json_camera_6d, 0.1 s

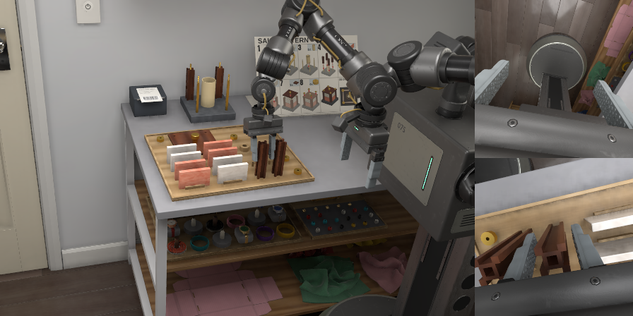R 78 -6 1745, 1 95 30, -94 12 -33, 44. L 272 24 1300, -8 85 52, -33 -52 79, 110. Base. Camera 982, 8 -85 -52
{"right": {"position": [0.078, -0.006, 1.745], "rotation": [0.347, 0.279, -0.896, -0.938, 0.117, -0.326], "gripper": 0.044}, "left": {"position": [0.272, 0.024, 1.300], "rotation": [-0.942, 0.108, -0.318, -0.326, -0.515, 0.792], "gripper": 0.110}, "base": [0.000, 0.000, 0.000]}

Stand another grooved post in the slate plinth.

{"right": {"position": [0.078, -0.005, 1.745], "rotation": [0.347, 0.279, -0.895, -0.938, 0.114, -0.328], "gripper": 0.044}, "left": {"position": [0.273, 0.024, 1.300], "rotation": [-0.942, 0.108, -0.318, -0.327, -0.515, 0.792], "gripper": 0.110}, "base": [0.000, 0.000, 0.000]}
